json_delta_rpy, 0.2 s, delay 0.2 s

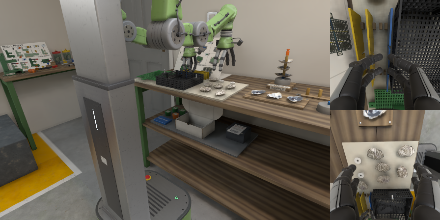R 519 -178 949, 0 0 -100, -100 0 0, 126, tips 18 -74 147, 18 74 147, -18 74 147, -18 -74 147. L 615 128 875, 0 0 -100, -100 1 0, 10, tips 18 13 146, 18 -13 146, -18 -13 146, -18 12 146. Base. Camera -483 -705 1180, 65 65 -40, 69 -72 -6

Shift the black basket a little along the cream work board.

{"right": {"position": {"x": -0.1, "y": -0.4, "z": -0.4}}, "left": {"position": {"x": -7.7, "y": 0.0, "z": -0.1}, "ring": {"ring_x": 0.0, "ring_y": -1.0, "ring_z": 0.1}}}
